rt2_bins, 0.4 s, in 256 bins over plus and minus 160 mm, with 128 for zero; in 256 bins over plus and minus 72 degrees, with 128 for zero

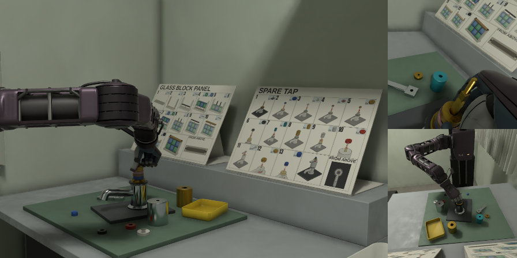R 556 -84 931, -17 30 -94, 88 48 0, 16, tips 14 19 90, 14 58 92, 5 37 62, -8 34 55, -18 33 50. Camera -186 -1143 1202, 67 74 -11, 74 -67 1

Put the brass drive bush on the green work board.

0 128 128 129 128 128 128 255 128 131 127 129 124 126 128 128 126 128 128 126 129 128 126
